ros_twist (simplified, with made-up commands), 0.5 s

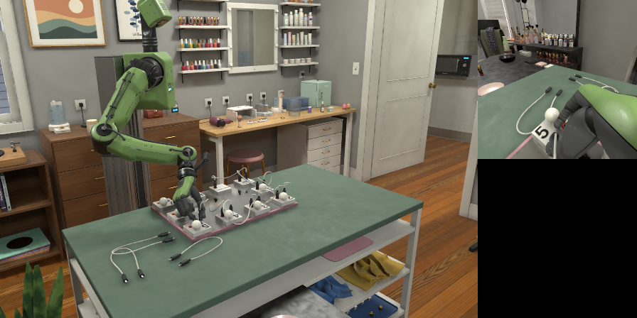R 372 -565 890, 51 -26 -82, -40 -92 4, 12, tips 15 28 125, 15 66 125, 6 43 74, -10 40 66. Base. Camera 658 -1635 1415, -14 95 -29, 99 14 -2

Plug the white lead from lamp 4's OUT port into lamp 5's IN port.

twist: {linear: {x: 0.000, y: 0.003, z: 0.002}, angular: {x: 0.00, y: 0.00, z: 0.00}}
gripper: {position: 0.012}
thumb: {thumb_x: 0.000, thumb_y: 0.000, thumb_z: 0.000}
index: {index_x: 0.000, index_y: -0.003, index_z: 0.000}
middle: {middle_x: 0.000, middle_y: 0.000, middle_z: 0.000}
ring: {ring_x: 0.000, ring_y: 0.000, ring_z: 0.000}
cmd_vel: {linear: {x: 0.000, y: 0.000}, angular: {z: 0.000}}
